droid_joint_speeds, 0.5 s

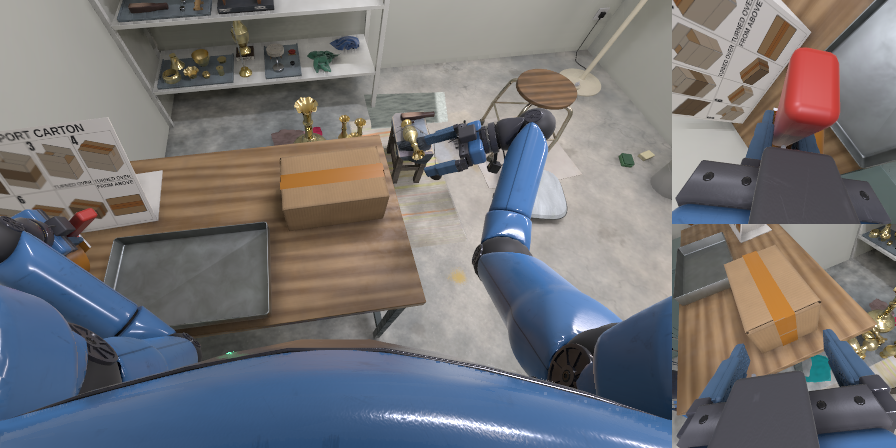R joints 22 33 72 60 -110 -85, 613 -239 205, 12 83 -54, 99 -15 0, 94. L joints 55 9 126 10 -103 -99, 379 569 222, 45 33 -83, -62 -56 -55, 26. Torso joints 729. Base. Head 0 62. Camera 96 1 806, 47 0 -88, 0 -100 0

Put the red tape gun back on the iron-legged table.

[0.00, 0.00, 0.00, 0.00, 0.00, 0.00, 0.00, 0.14, -0.04, -0.49, -0.69, 0.56, -1.05, 1.00, 0.000, 0.000, 0.000, 0.000, 0.00, 0.00]
